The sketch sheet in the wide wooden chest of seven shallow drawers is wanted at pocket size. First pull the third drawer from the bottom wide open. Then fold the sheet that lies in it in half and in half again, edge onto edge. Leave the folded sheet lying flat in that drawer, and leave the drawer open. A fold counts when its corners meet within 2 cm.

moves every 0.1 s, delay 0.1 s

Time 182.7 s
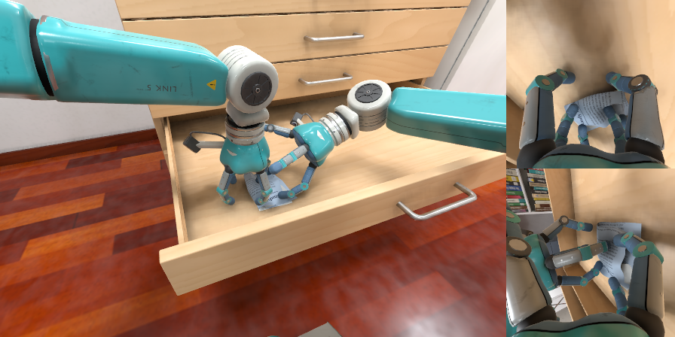C540 R506569330417550474555562444126t500398602i548500623m500550623r399500604e603527296 L495576328498600506429494571059t500536623i536500623m500464624r463500623e437504287

Lr499500501
hold
Lm500499500
hold
L500499500m500499499r500500501
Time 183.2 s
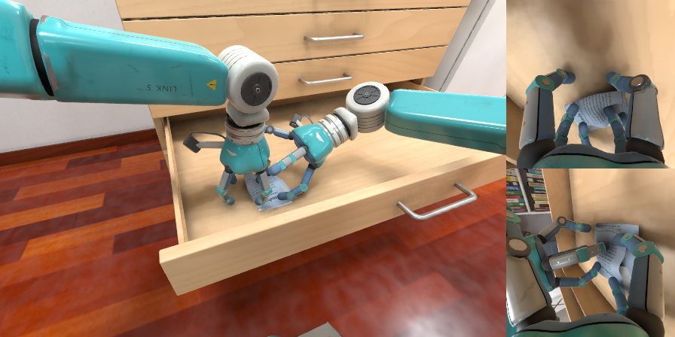C540 R506570330417550474555562444126t500398602i549500623m500550623r399500604e602528296 L495576328498600506429494571058t500536623i536500623m500464624r463500623e437504287

L499497500500500500500r500500501
L499495500500500499500r501500500
L499493500499500498500r501500499
L498491500499499497500
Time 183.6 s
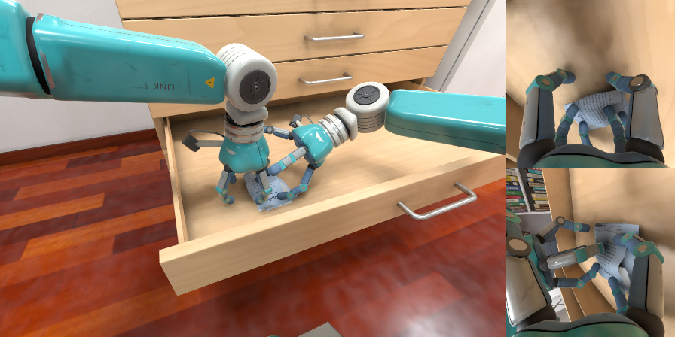C540 R505570330417550474555562444126t500398602i549500623m500549624r399500604e602528296 L494575328499600506429495571059t500536623i536500623m500463623r463500624e435504287

L496490501498497496500
L494491502498494496500
L494492502498491497500
L495493502498489499500
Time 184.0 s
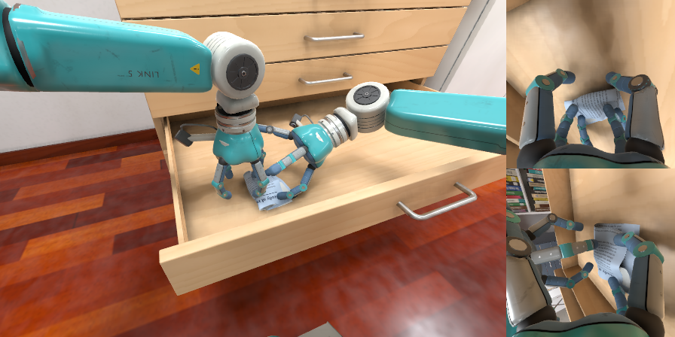C540 R505570330417550474555562444126t500398602i549500623m500549624r399500604e602528296 L493572328504600503425501566059t500536623i536500623m500463623r464500623e431503287

L496495502497489500500
L498497501498493500500
L499498500500497500500
hold
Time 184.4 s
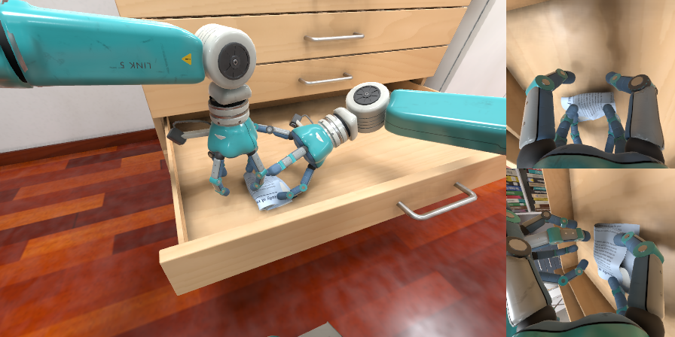C540 R505570330417550474555562444126t500398602i549500623m500549624r399500604e602528296 L491570329505600501417503556059t500536623i536500623m500463623r463500623e431503287

hold
L502502500501496501500
L503505500502493501500
L503506500502494501500
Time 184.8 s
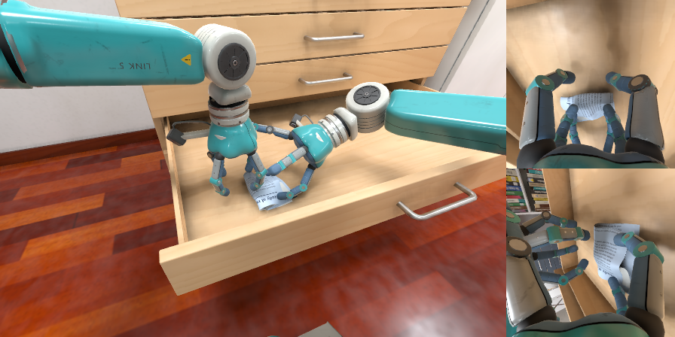C540 R506570330417550474555562444126t500398602i549500623m500549624r399500604e602528296 L491571329504600502415502552059t500536623i536500623m500463623r463500623e431504287

L502505499501497502500
L501505499500498502500
L501505500500498502500
L501505500499499502500
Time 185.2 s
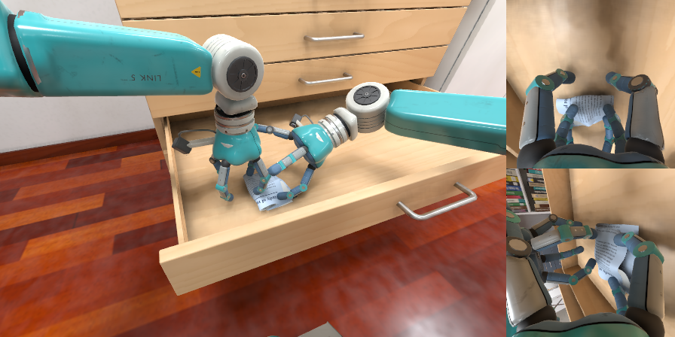C540 R506570330417550474555562444126t500398602i549500623m500549624r399500604e602528296 L492574329501600503412500548059t500536623i536500623m500463623r463500623e433504287

L501505499498499502500m500500501
L500504499
L500504499498500501500
hold
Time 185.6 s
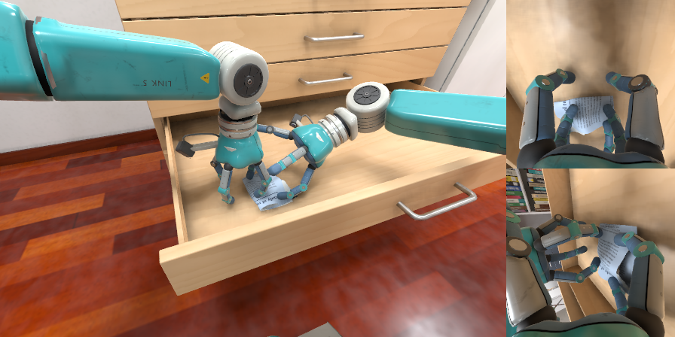C540 R506570330417550475555562444126t500398602i549500623m500549624r399500604e602528296 L492576329499600502411499546059t500536623i536500623m500463623r464500623e437505286

L500503499499500502500r500500501
hold
hold
hold
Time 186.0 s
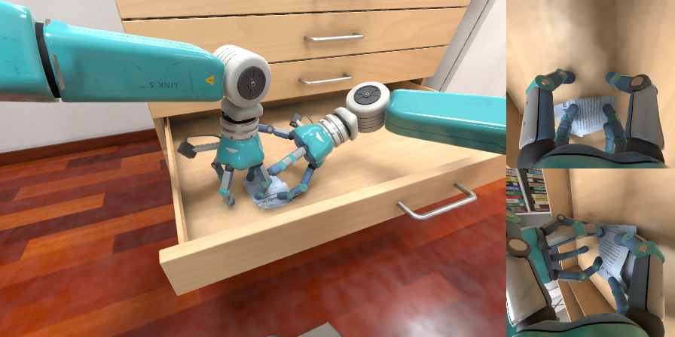C540 R506570330417550475555562444126t500398602i550500623m500549624r399500604e602528296 L492577329498600500411498546059t500536623i536500623m500463623r464500623e438505286

L499498499r499500500
L499496499
L500495500500500499500
L500493500501500498500
L499491499501501498500
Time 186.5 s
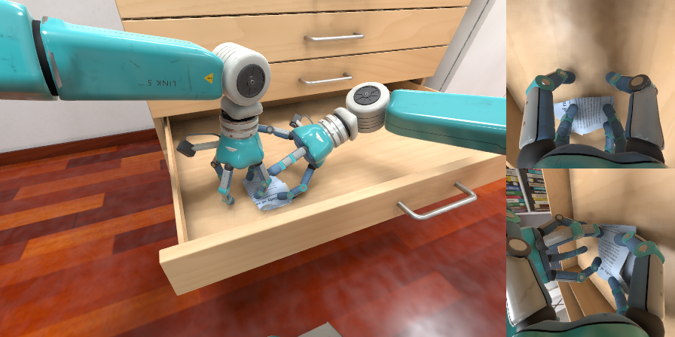C540 R506570330417550474555562444126t500398602i550500623m500549624r399500604e602528296 L492576329499600500411499546059t500536623i536500623m500463624r464500623e436504286

L498489498501501498500
L497486497500500498500
L495484497499500498500
L493482497500501497500
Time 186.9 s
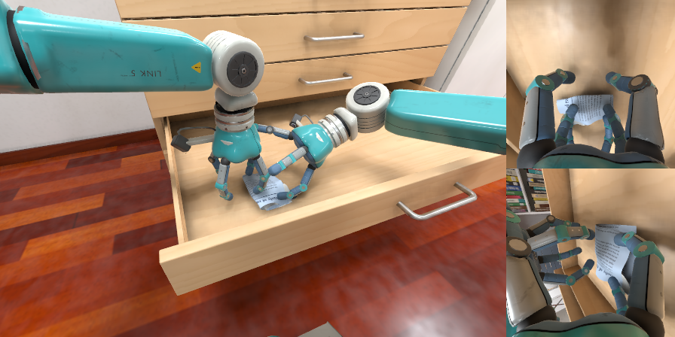C540 R506570330417550474555562444126t500398602i549500623m500549624r399500604e602528296 L491572328501600501412501547060t500536623i536500623m500463624r464500623e432503287

L491482496
L493488497500500499500
hold
hold
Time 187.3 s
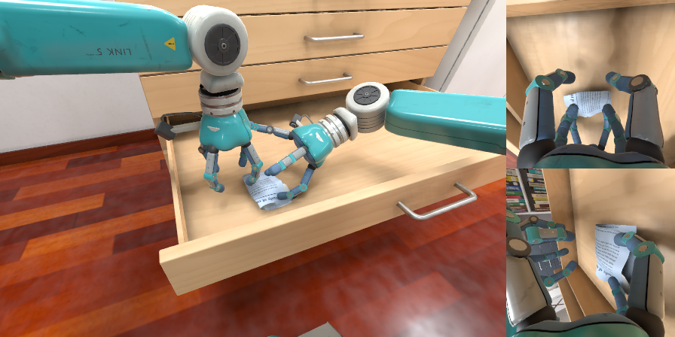C540 R506570330417550474555562444126t500398602i549500623m500549624r399500604e602528296 L488565327505600501412503547059t500536623i536500623m500463624r464500623e425502288

hold
R500497500
hold
R500496500
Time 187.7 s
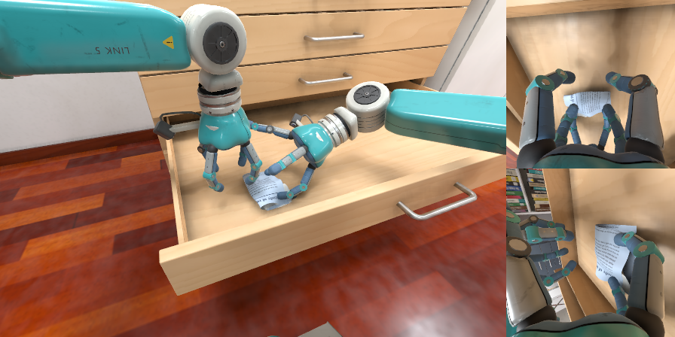C540 R506569330417550474555562444126t500398602i549500623m500549624r399500604e602528296 L488565327505600501412503547059t500536623i536500623m500463624r464500623e425502288

R500495499
R500494500
R500494500
R501493500
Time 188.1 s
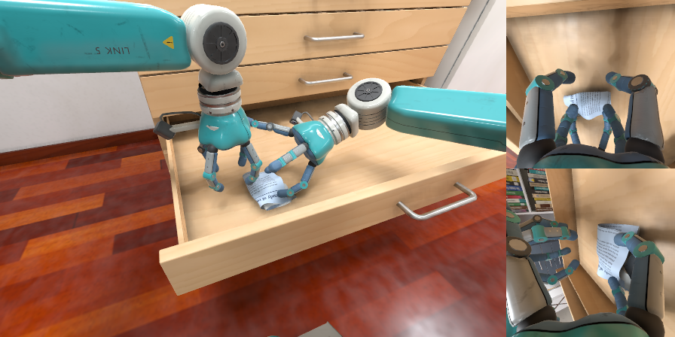C540 R505567330417550474555562444126t500398602i549500623m500549624r399500604e603527296 L488565327505600501412503547059t500536623i536500623m500463624r464500623e425502288

R501492500
R502491500
R503489500
R507487500
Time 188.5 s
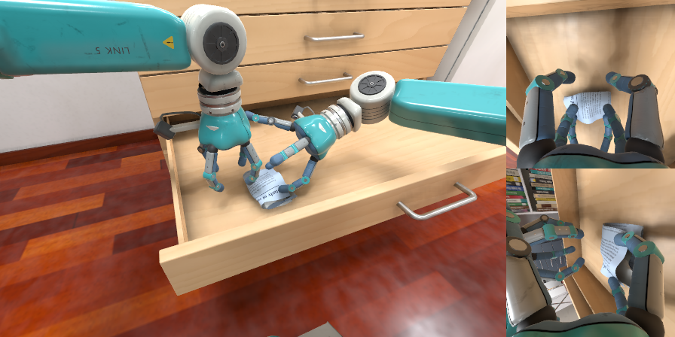C540 R506564331417550474555562444126t500398602i549500623m500549624r399500604e605525297 L488565327505600501412503547059t500536623i536500623m500463624r464500623e425502288

R510486501
R516487503
R519489503
R513493502
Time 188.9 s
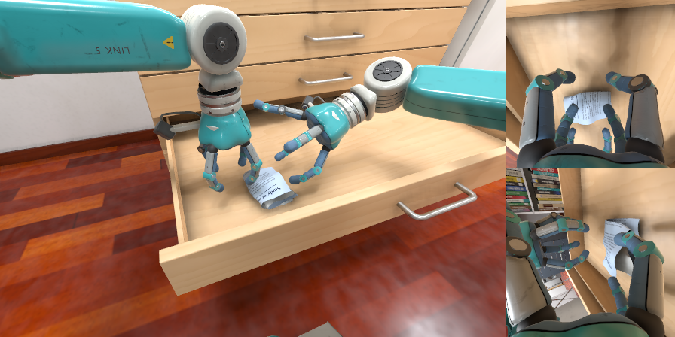C540 R513559332417550475555562444126t500398602i549500623m500549624r399500604e610522296 L488565327505600501412503547059t500536623i536500623m500463624r464500623e425502288

R504497500
hold
hold
Ri487500500m500487500
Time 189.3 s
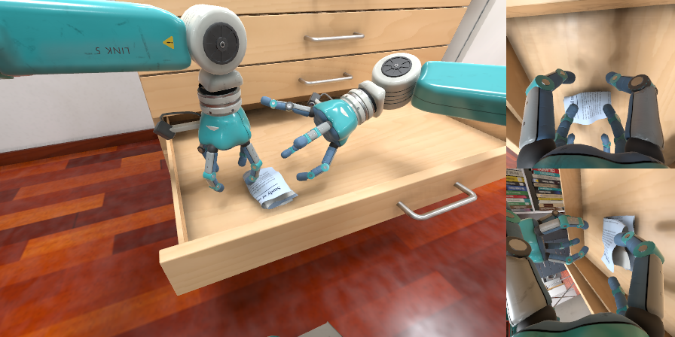C540 R514559332417550474555562444126t500398602i549500623m500549624r399500604e610521296 L488565327505600501412503547059t500536623i536500623m500463624r464500623e425502288

Ri491500501m500491501
Ri491500501m500491501
Ri492500501m500492501
Ri491500501m500491501
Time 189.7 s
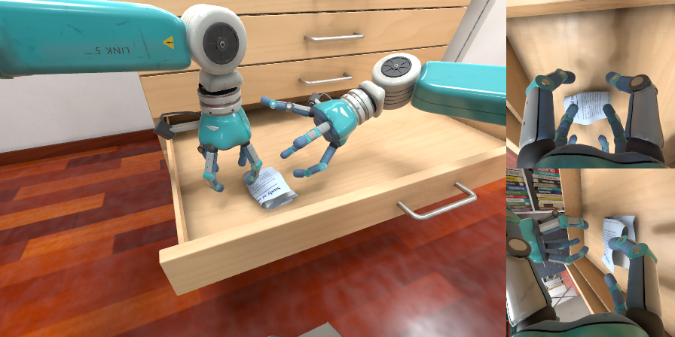C540 R514559332417550474555562444126t500398602i539500624m500539625r399500604e610521296 L488565327505600501412503547059t500536623i536500623m500463624r464500623e425502288

Ri491500500m500491500
Ri490500500m500490500
Ri490500499m500490499
Ri490500499m500490499
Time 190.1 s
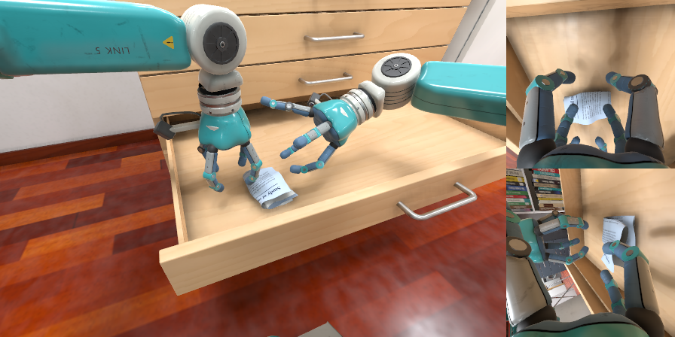C540 R514559332417550474555562444116t500398602i528500625m500528625r399500604e610521296 L488565327505600501412503547059t500536623i536500623m500463624r464500623e425502288

Ri490500498m500491498
Ri493500499
Rm500496499
R500499500500500499500 L501499499
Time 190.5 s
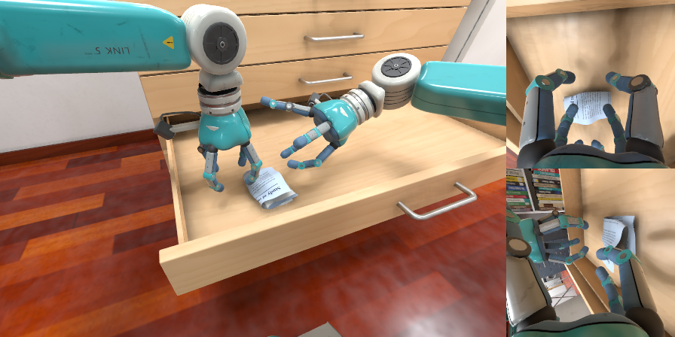C540 R514559332417550474555562444108t500398602i519500623m500519623r399500604e610521296 L488565327505600501412503547059t500536623i536500623m500463624r464500623e425502288

R499502499501497496500 L502501497500499500500
R496505497502494493500 L504503494501498499500
R490506494503494492500 L505503492501498499500
R485506493503495493500 L504503492500497499500
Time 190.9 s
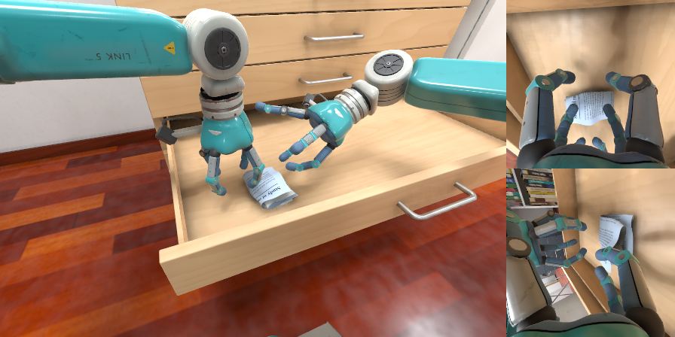C540 R512561330424557471563558449107t500398602i518500623m500518623r399500604e608520300 L490567325505600502411504545059t500536623i536500623m500463624r464500623e425503287

R487507494502496496500 L505503492
R491508496501498497500 L505503493500498500500
R496509498 L503501495
R499509500
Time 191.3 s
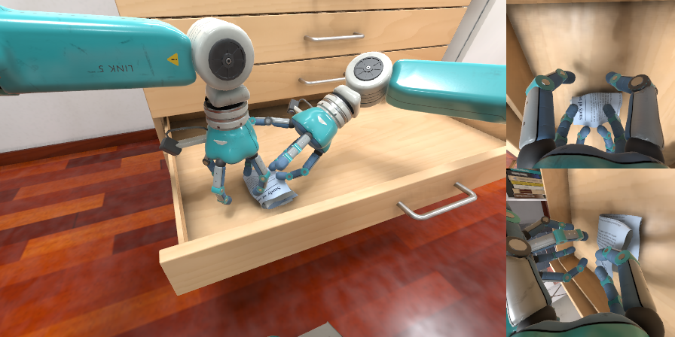C540 R507565329428562469568556452107t500398602i518500623m500518623r399500604e604522303 L492568322506600502410505543059t500536623i536500623m500463624r464500623e426505286

R501509500
R501508500
R501508500
R501508500 L500499500
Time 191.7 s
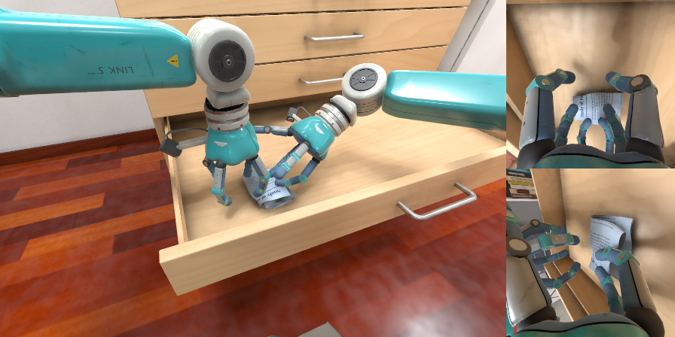C540 R508569329428562469568556452107t500398602i518500623m500518623r399500604e603523302 L492569322506600502410504543059t500536623i536500623m500463624r464500623e426505286

R501507500
R501506500
R501505500
R501504500
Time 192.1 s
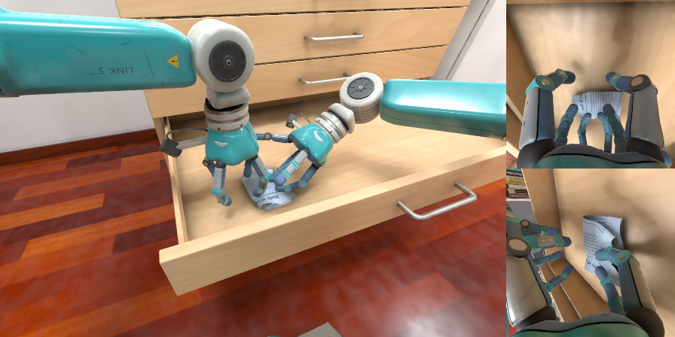C540 R508573329428562469568556452107t500398602i518500623m500518623r399500604e602525301 L492569322506600502410504543059t500536623i536500623m500463624r464500623e426505286

R500503500
R500502499
R500501499
hold
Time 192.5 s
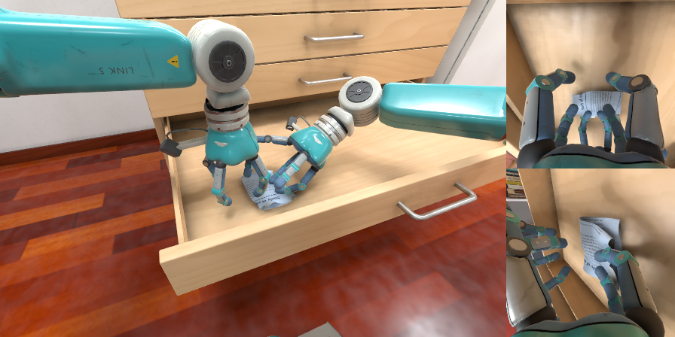C540 R508574329427562469568556452107t500398602i516500623m500518623r399500604e602525301 L492569322506600502410504543059t500536623i536500623m500463624r464500623e426505286

hold
hold
L502503500501499501500
L504508500502499502500
L504509499501498503500
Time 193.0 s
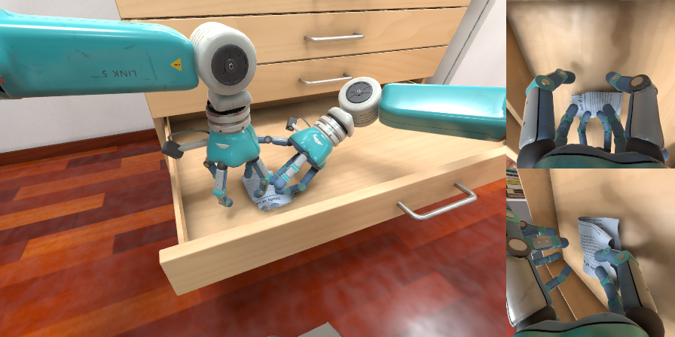C540 R508574329428562469568556452107t500398602i516500623m500518623r399500604e602525301 L492571322504600503409503542059t500536623i536500623m500463624r464500623e427506286

L503508500501498503500
L503507500500498502500
L502507500499498502500
L501505500499500502500
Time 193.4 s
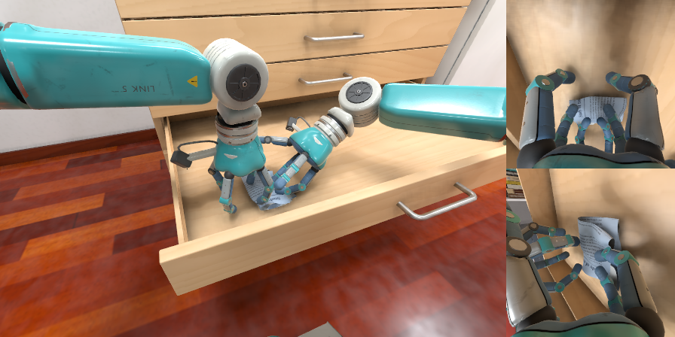C540 R508574329428562469568556452107t500398602i517500623m500518623r399500604e602525301 L493575322500600503408499539059t500536623i536500623m500463624r464500623e432507285

L500504500499501502500
L500503500498501501500
L500502500498501501500
R500499500 L500502500
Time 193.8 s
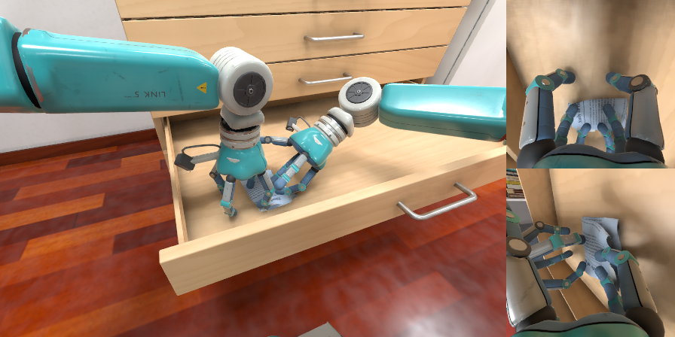C540 R508574329428562469568556452107t500398602i517500623m500518623r399500604e602525301 L493576323498600501408498540059t500536623i536500623m500463624r464500623e434507285

Lm500500499
L500501499
hold
L500500500499500501500
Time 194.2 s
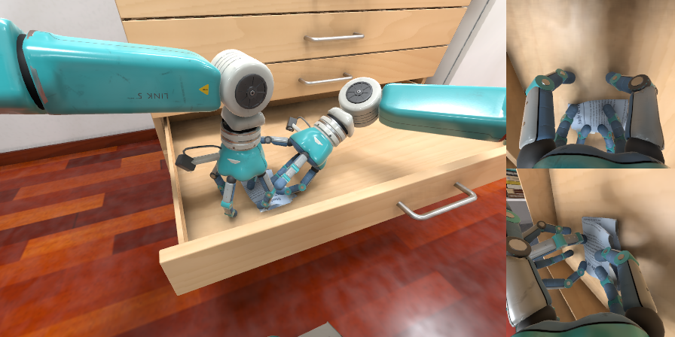C540 R508574329428562469568556452107t500398602i517500623m500518623r399500604e602525301 L493577323498600501408498540059t500536623i536500623m500463623r464500623e434507285

Lm500501500
hold
hold
L500498499500500500500
L500497499
